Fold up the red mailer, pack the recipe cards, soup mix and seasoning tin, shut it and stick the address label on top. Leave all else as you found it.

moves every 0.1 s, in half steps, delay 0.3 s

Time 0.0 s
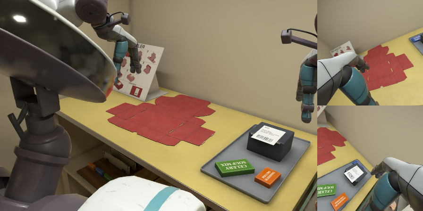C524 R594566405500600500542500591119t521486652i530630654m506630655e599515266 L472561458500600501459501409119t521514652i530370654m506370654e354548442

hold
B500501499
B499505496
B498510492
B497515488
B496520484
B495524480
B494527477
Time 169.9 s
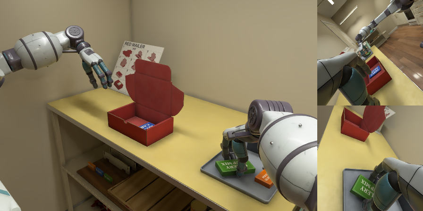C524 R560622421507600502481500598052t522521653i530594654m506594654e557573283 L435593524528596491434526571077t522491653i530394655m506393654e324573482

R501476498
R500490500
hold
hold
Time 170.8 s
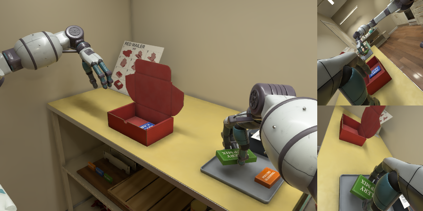C524 R558611421507600502480500598052t521521653i530594654m506594654e557568283 L435593524528596491434526571077t522491653i530394655m506393654e324573482

R419474560498470499500
R419494572499468502500e500496589
R420500575499468502500e496498594
R420500575500472500500e493498592
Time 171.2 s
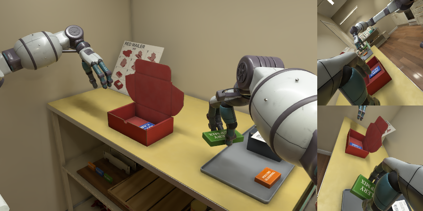C524 R541597428507600503463500593052t521521653i530594654m506594654e557563294 L434593524528596491434526571077t522491653i530394655m506393654e324573482

R422502575502478501500e489496591
R424504578502482501500e485496590
R425504580500486500500
R425504580500490500500
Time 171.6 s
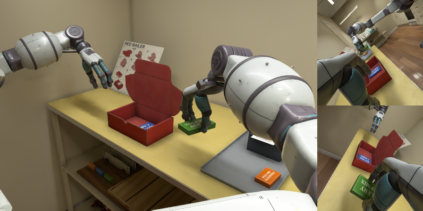C524 R526597443506600504446500584052t521521653i530594654m506594654e556562314 L435593524528596491434526571077t522491653i530394655m506393654e324573482

R427506581502494501500e472494590
R427504581502496501500e469494589
R427502581502496501500e463496591
R427504581502494501500e459494585
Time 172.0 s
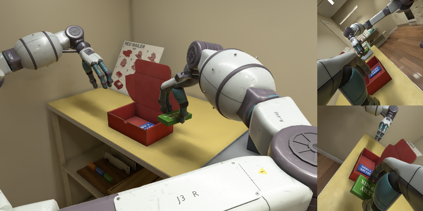C524 R508598462505600504438500578052t521521653i530594654m506594654e550561334 L435593524528596491434526571077t522491653i530394655m506393654e324573482

R429506580503494499500
R436524572503496499500
R449546559502496501500
R475568536e486532531
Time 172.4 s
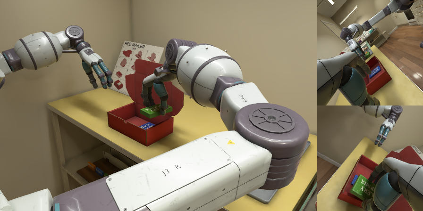C524 R494599478505600504435500576052t521521653i530594654m506594654e541560354 L435593524528596491434526571077t522491653i530394655m506393654e324572482

R495582515e499536510
R506576502e504536499
R504556499
R501544498
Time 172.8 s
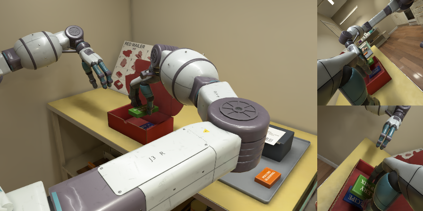C524 R485610488505600504433500574052t521521653i530594654m506594654e536567362 L434594524528596491434526571077t522491653i530394655m506393654e324573482

R500532500
R500516500
hold
R500500500
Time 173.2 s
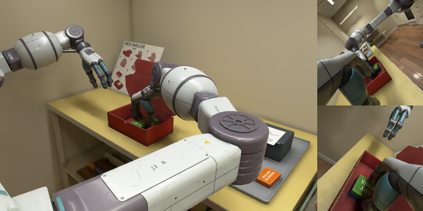C524 R485622489505600505433499574052t521521653i530594654m506594654e537573362 L435593524528596491434526571077t522491653i530394655m506393654e324573482

hold
Rt501518497i500488498m500494499
Rt500506500i500496500m500498500
Rt500499500i500501500m500501500
R500498500
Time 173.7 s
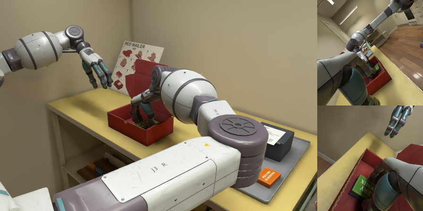C524 R485623489505600505433499574054t521520653i530594655m506594655e537573362 L435593524528596491434526571077t522491653i530394655m506393654e324573482

R501494498i500501500m500501500
R496466494t500499500m500501500
R492434491t500498500i500503500m500503500e501460496
R496410482t500494500i500507500m500507500
R506408468t500492500i500509500m500509500
R532430449498500499500e523464455
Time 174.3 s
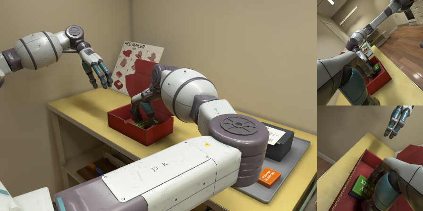C524 R485618488505600505433499574057t521519653i530596655m506596654e537569361 L435593524528596491434526571077t522491653i530394655m506393654e324573482

R558460433m500503500e537482434
R572482423t500499500e542496419
R577490420e541504415
R575490420e537504413
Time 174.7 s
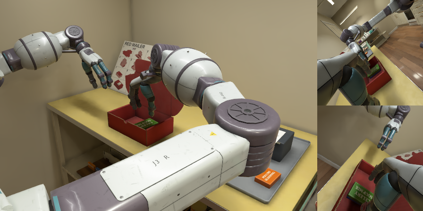C524 R489601480505600505433500574073t521511653i530605655m506605654e542561352 L434593524528596491434526571077t522491653i530394655m506393654e324573482

R573496419e533514418
R574490423e528506415
R576492422e523504417
R580492425e519506422
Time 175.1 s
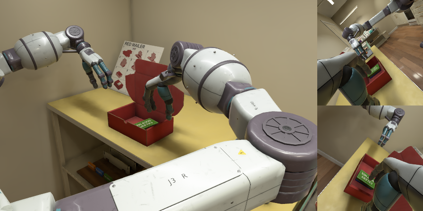C524 R505599462505600505433500574074t521511653i530605655m506605654e551563333 L435593524528596491434526571077t522491653i530394655m506393654e324573482

R581496426e517512423
R584498431e513510429
R585494433e509506434
R587496436e507508441
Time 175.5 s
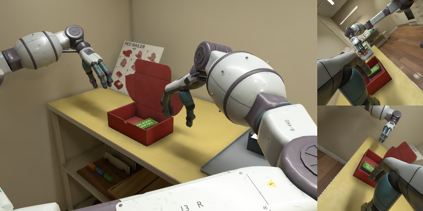C524 R521597446505600505433499574074t521511653i530605655m506605654e556565315 L435593524528596491434526571077t522491653i530394655m506393654e324573482

R588496437e504506442
R590498437e503506446
R588498437e502506450
R588498439e501508454
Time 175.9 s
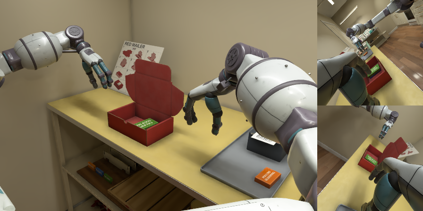C524 R540596431505600505433499574074t521511653i530605655m506605654e557566301 L435593524528596491434526571077t522491653i530394655m506393654e324573482

R587498440e500502462
R587514447e499510470
R583530458e499512478
R570552475
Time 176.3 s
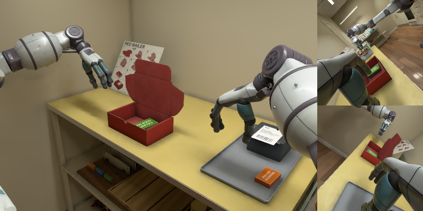C524 R559595418504600505433499574074t521511653i530605655m506605654e558568291 L435593524528596491434526571077t522491653i530394655m506393654e324573482

R556566491
R542568501
R530558506
R516534503
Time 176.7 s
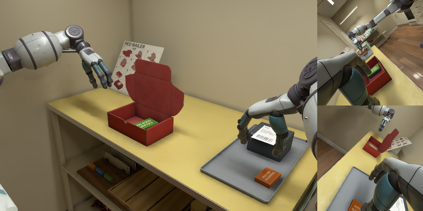C524 R576603410504600505433499574074t521511653i530605655m506605654e558572289 L435593524528596491434526571077t522491653i530394655m506393654e324573482

hold
hold
hold
R501526504501498498500t500502500i500499500m500498500e501502503
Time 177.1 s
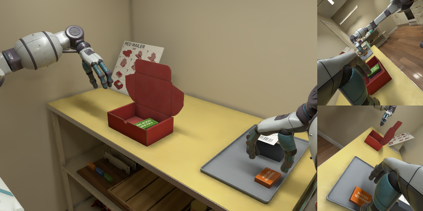C524 R581613411504600504433500574074t521511653i530605655m506605654e558576290 L435593524528596491434526571077t522491653i530394655m506393654e324573482

R502550507500496500500t500504500i500498500m500499500e499512502
R501552504t501508500i500495500m500498500
R499540504t500501500i500499500m500499500
R491524508t500498500
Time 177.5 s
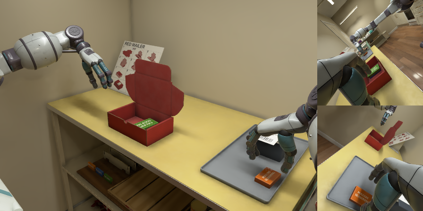C524 R581617411505600505432500574072t521511653i530605655m506604655e558577291 L434593524528596491434526571077t522491653i530394655m506393654e324573482

R485514514
R483508520
R484510518
R493508508
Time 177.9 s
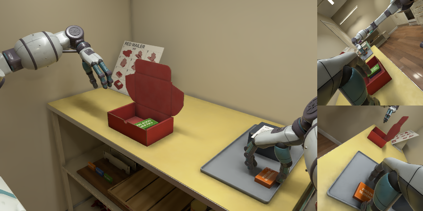C524 R580624412505600504432500573069t521513653i530603655m506603655e558580291 L435593524528596491434526571077t522491653i530394655m506393654e324573482

R501506498
hold
hold
hold
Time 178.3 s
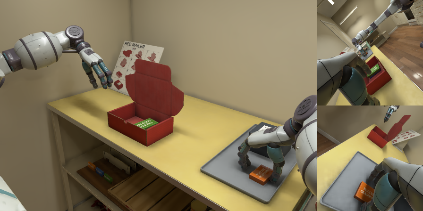C524 R578626415505600504432500573070t521512653i530603655m506603655e558580293 L435593524528596491434526571077t522491653i530394655m506393654e324573482

Rt500502500i500498500m500498500
Rt500505500i500495500m500495500
Rt500505500m500495500
Rt500505500m500495500
Rt500504500i500495500m500495500
Rt500504500m500495500
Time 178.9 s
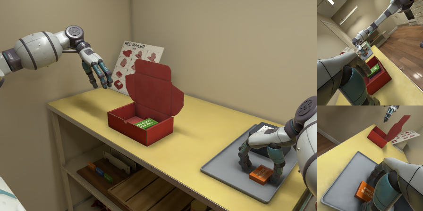C524 R578626415504600505432500573066t521515653i529603655m506600655e558581292 L435593524528596491434526571077t522491653i530394655m506393654e324573482

Rt500504500i500495500m500495500
Rt500504500m500495500
Rt500504500i500495500m500495500
Rt500504500i500495500m500495500
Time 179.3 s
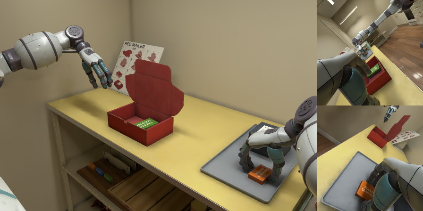C524 R578626415504600505432500573058t521519653i529601655m506594655e558581292 L435593524528596491434526571077t522491653i530394655m506393654e324573482

Rt500504500m500495500
Rt500504500i500495500m500495500
Rt500499500i501495500m500500499
Ri501495500
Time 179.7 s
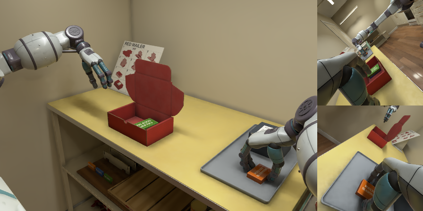C524 R578626415504600505432500573050t521522653i529598655m506588655e558581292 L435593524528596491434526571077t522491653i530394655m506393654e324573482

Ri500494500m500501500
hold
R503504499i500493500
Ri500493500
